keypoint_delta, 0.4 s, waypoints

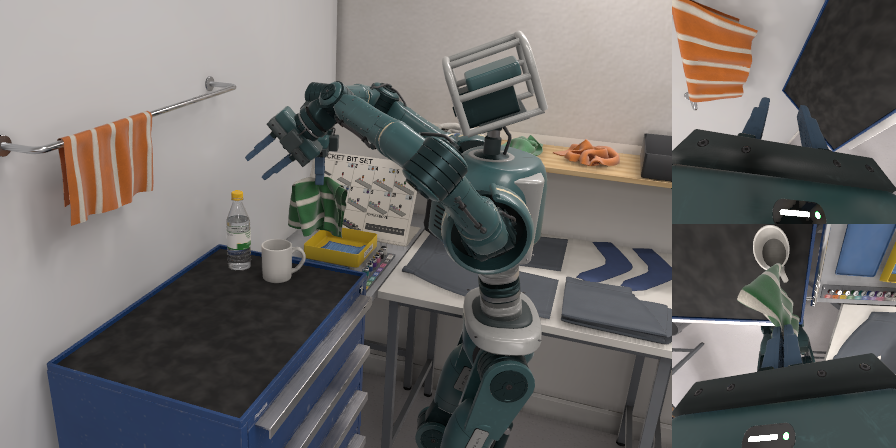R -29 532 1619, 0 100 0, 12 0 99, 3. L -146 408 1327, -75 65 9, 65 76 -7, 40. Base. Camera 973, 1 37 93, 100 -2 0

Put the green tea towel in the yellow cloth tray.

R535522654499500505502500495 L500500501 B500500500
